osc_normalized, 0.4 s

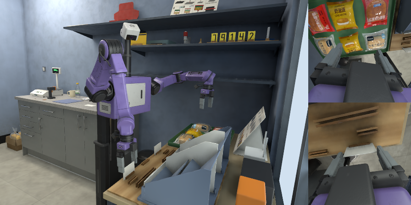R 357 -274 903, 7 1 -100, 18 -98 0, 94. L 440 400 1112, -1 0 -100, -17 -99 0, 94. Base. Camera 964 -866 1359, -61 78 -17, 78 62 3

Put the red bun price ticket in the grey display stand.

[0.002, 0.000, -0.002, 0.000, 0.000, 0.000, -1.00, 0.000, 0.000, 0.000, 0.000, 0.000, 0.000, -1.00, 0.000, 0.000, 0.000]
